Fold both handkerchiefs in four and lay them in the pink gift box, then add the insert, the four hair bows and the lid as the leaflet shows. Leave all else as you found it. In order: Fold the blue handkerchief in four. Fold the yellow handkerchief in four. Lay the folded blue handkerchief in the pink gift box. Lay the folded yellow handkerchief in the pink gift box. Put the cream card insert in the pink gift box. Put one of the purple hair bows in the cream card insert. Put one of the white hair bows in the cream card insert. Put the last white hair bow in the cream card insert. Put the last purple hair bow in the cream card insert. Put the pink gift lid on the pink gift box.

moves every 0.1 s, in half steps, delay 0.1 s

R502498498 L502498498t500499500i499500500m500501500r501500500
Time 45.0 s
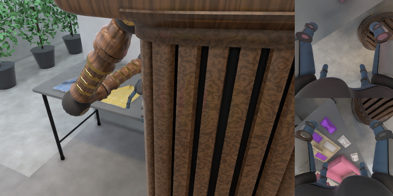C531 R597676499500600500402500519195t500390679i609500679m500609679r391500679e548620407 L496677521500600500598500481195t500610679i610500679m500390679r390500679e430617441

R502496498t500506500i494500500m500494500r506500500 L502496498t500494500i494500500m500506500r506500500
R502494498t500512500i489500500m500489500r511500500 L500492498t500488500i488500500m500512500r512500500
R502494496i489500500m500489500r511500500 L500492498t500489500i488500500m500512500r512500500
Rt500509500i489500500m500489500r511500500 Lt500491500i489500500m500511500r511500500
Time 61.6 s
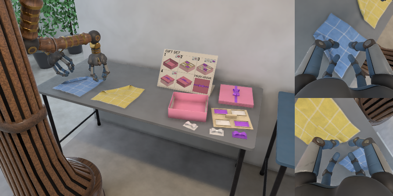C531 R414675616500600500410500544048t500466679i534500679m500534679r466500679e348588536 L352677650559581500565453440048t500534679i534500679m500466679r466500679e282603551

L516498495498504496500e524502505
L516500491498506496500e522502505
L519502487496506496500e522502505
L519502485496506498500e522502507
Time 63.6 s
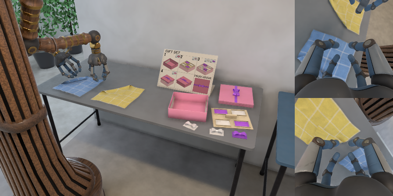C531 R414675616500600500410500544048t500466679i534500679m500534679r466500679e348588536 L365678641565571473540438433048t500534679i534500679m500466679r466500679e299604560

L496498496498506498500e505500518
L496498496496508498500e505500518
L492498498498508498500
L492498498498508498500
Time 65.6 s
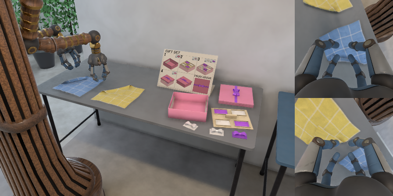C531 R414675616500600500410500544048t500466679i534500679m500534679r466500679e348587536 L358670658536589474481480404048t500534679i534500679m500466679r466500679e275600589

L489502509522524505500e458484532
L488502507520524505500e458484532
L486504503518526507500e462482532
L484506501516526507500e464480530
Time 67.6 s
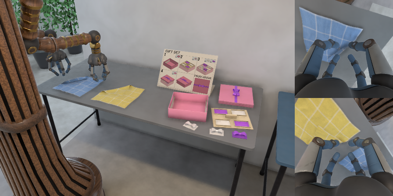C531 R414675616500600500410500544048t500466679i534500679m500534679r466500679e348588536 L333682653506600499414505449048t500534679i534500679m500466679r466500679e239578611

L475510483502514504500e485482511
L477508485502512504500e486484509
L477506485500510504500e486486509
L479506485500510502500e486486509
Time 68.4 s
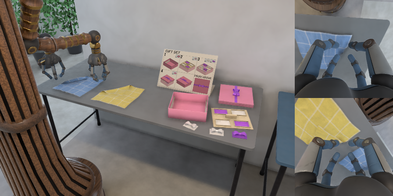C531 R414675616500600500410500544048t500466679i534500679m500534679r466500679e348588536 L323686647502600500407502463048t500534679i534500679m500466679r466500679e233572614

L487502489502506502500e493488510
L488502491500504502500
L490502491500504502500
L492502492500504502500
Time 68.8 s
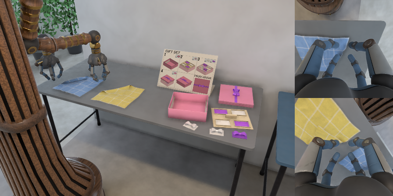C531 R414675616500600500410500544048t500466679i534500679m500534679r466500679e348588536 L320687646501600500405501468048t500534679i534500679m500466679r466500679e231570615

L494500494
L496498496
hold
hold
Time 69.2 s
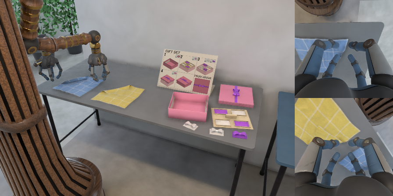C531 R414675616500600500410500544048t500466679i534500679m500534679r466500679e348588536 L319687645500600500405500469048t500534679i534500679m500466679r466500679e231570615

L500498498
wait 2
R500500502502502500500e506506496
R498500506502504498500e511508491
R498498508504504498500e515510489
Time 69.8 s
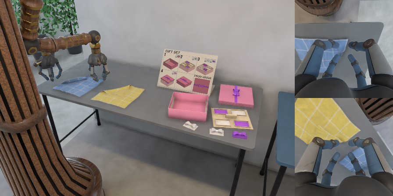C531 R414675617501600501411500546048t500466679i534500679m500534679r466500679e349589535 L319687645500600500405500469048t500534679i534500679m500466679r466500679e231570615

R495498512504504498500e517512487
R495500514506506498500e521514485
R493500516506506498500e525516481
R489500519506506500500e529518479
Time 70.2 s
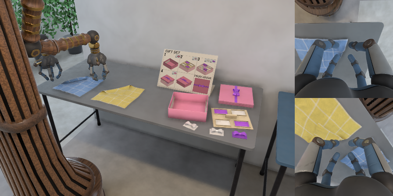C531 R413675620503600504413500549048t500466679i534500679m500534679r466500679e354591531 L319687645500600500405500469048t500534679i534500679m500466679r466500679e231570615

R487500521508508500500e533520480
R483500521508508500500e535520476
R479500523508508500500e539520476
R477500523508510502500e545520476
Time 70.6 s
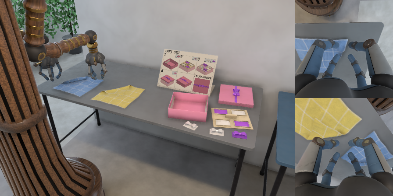C531 R409675626503600509416498555048t500466679i534500679m500534679r466500679e361596526 L319687645500600500405500469048t500534679i534500679m500466679r466500679e231570615

R473500523510510503500e549520477
R469500522508510502500e553520479
R465500520508510504500e559518483
R463502518508510506500e563518483
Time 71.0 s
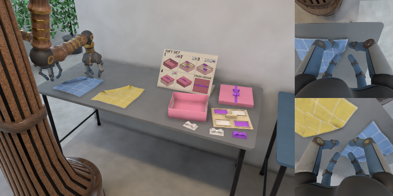C531 R402676632503599515421493561048t500466679i534500679m500534679r466500679e373600521 L319687645500600500405500469048t500534679i534500679m500466679r466500679e231570615

R459502516506510508500e565516487
R455504512506510508500e567514491
R454504508504510508500e570510494
R452506504502510508500e572508500
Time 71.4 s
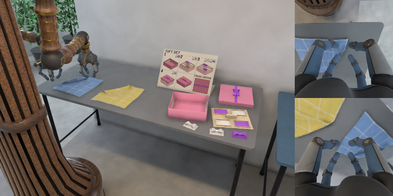C531 R391677635500598518427488567048t500466679i534500679m500534679r466500679e387603519 L319687645500600500405500469048t500534679i534500679m500466679r466500679e231570615

R454508500502512508500e574506504
R454508496499512510500e574502508
R454508492497512510500e573500514
R459510486498512508500e573496520
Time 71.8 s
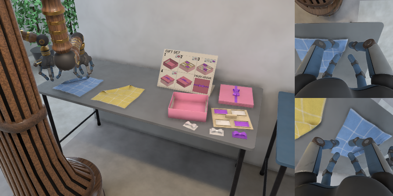C531 R379679635496598517436484575048t500466679i534500679m500534679r466500679e402604520 L319687645500600500405500469048t500534679i534500679m500466679r466500679e231570615

R459508484496512508500e571494524
R467510480494512508500e567490527
R467510478494512506500e562488531
R473510479494512504500e560486535
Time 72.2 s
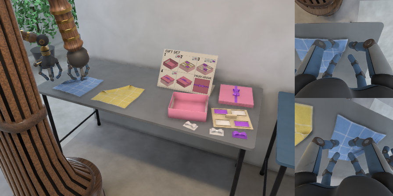C531 R372681632494599514443485581048t500466679i534500679m500534679r466500679e416602526 L319687645500600500405500469048t500534679i534500679m500466679r466500679e231570615

R477510479492512504500e556484539
R481510479492512504500e550482541
R483510479492512502500e544482540
R487508479492512502500e540480540
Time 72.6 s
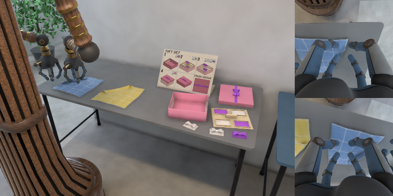C531 R367684628494599509451489587048t500466679i534500679m500534679r466500679e427598534 L319687645500600500405500469048t500534679i534500679m500466679r466500679e230570615

R491508480492512500500e536480540
R495506480494512498500e532480540
R497506482494512498500e528480538
R499504486494510500500e522480537
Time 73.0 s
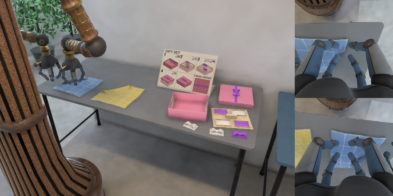C531 R366686624497600505460494591048t500466679i534500679m500534679r466500679e434594542 L319687645500600500405500469048t500534679i534500679m500466679r466500679e230570615

R501504488494510500500e518482533
R501502488496510498500e514484531
R503502490496508498500e513486527
R502500492496506498500e509488524
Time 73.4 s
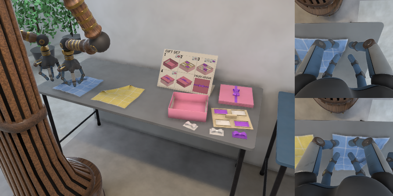C531 R366687622499600501467498594048t500466679i534500679m500534679r466500679e437591548 L319687645500600500405500469048t500534679i534500679m500466679r466500679e230570615

R502500492498504498500e507490520
R502500494498502498500e505492514
R502500496500502500500e501494510
R502500498500502500500
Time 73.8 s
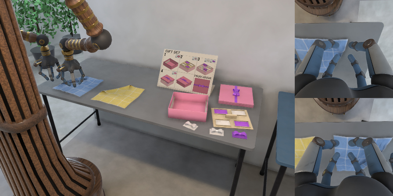C531 R366687621500600500469500595048t500466679i534500679m500534679r466500679e439589551 L319687645500600500405500469048t500534679i534500679m500466679r466500679e230570615

hold
R500498496
hold
hold
R510516501 L508516502500502500500
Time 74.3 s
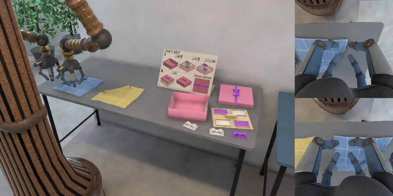C531 R366687621500600500469500595048t500466679i534500679m500534679r466500679e439589551 L319687645500600500405500469048t500534679i534500679m500466679r466500679e230570615

R520536503500502500500 L516536507500504500500
R528552503500504500500 L523552511500504502500
R530558504502504502500 L527560513500506502500
R522554501 L519554511
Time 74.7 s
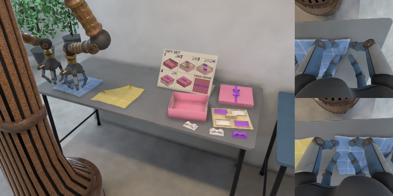C531 R372700622500600500472500596048t500466679i534500679m500534679r466500679e437590550 L324700648499600499404499473048t500534679i534500679m500466679r466500679e240575617

R514544499500502500500 L510544505
R504536496 L502538498
R500532496e487500511 L500530498
R500518498 L500516498
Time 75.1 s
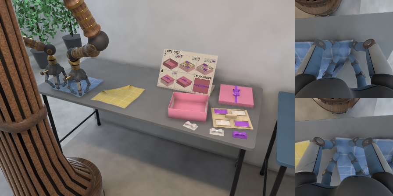C531 R373707622500600500472500596047t500467679i533500678m500533678r467500678e434591551 L324707649499600500404499473047t500533678i534500679m500467678r467500678e245578617

hold
hold
Lm500499501r499500501
R502504498t500502501i498500501m500499501r502500501 L500504496t500498501i498500501m500501501r501500501
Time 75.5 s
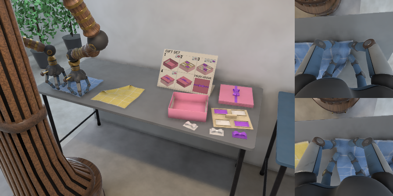C531 R373707622500600500472500596046t500467679i533500678m500533678r467500678e434591551 L324707649499600500404499473046t500533678i533500679m500467678r467500678e245578617

R500504498t500504501i496500501m500496501r504500501 L502504496t500496501i496500501m500503501r504500501
Rt500505500 Lt500496500i495500500m500504500
R500504498t500505500i495500500m500495500r505500500 L502506496t500495500i494500500m500504500r505500500
R500504498t500505500i495500500m500495500r505500500 L504506496t500495500i494500500m500504500r505500500
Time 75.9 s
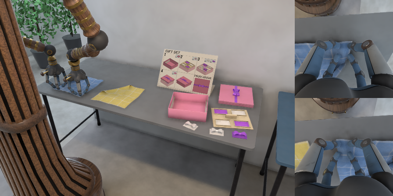C531 R372707622500600500472500596037t500472679i529500679m500529679r471500679e434591551 L325707649499600500404499473038t500528679i529500679m500471678r472500679e245578617

R500504498t500505500i495500500m500495500r505500500 Li495500500m500504500r504500500
R500504498t500505500i495500500m500495500r505500500 L502504496t500496500i495499500m500504500r504500500
R500504498t500505500i495500500m500495500r505500500 Lt500496501i495499500m500504501r504500501
R500504498t500505500i495500500m500495500r505500500 L502504496t500496501i495500500m500504501r504500501
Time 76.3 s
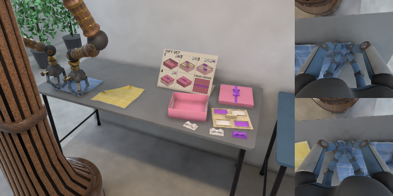C531 R372707623500600500472500596025t500478679i524500679m500524679r477500679e433591552 L325707648500600499404499473028t500522679i524500679m500475679r477500678e245578617

R500504498t500505500i495500500m500495500r505500500 Lt500496500i495500499m500504500r504500500
R500504498t500505500i495500500m500495500r505500500 L502506496t500495500i494500500m500505500r505499500
Rt500505500i495499500m500495500r505500500 Lt500495500i494500500m500505500r505499500
R500504498t500506500i494499500m500494500r505500500 Lt500496500i495500500m500504500
